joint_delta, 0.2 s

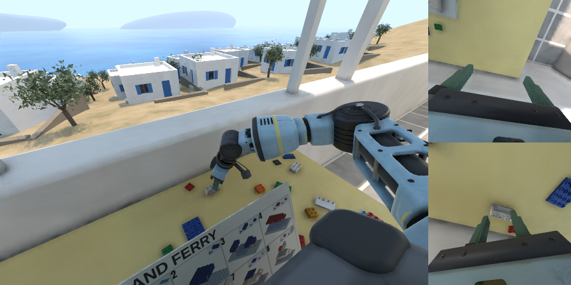R joints 120 51 -112 99 83 -57 16, 548 -272 70, 17 12 -98, -58 82 -1, 46. L joints 143 61 -84 99 106 -114 42, 463 368 399, 1 0 -100, 0 100 0, 110. Torso joints 381. Base. Head -31 37. Camera 198 -45 578, 69 -41 -60, -51 -86 0

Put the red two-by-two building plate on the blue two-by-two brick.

R489415512427500508580500 L501500500499500500500500 B500500500
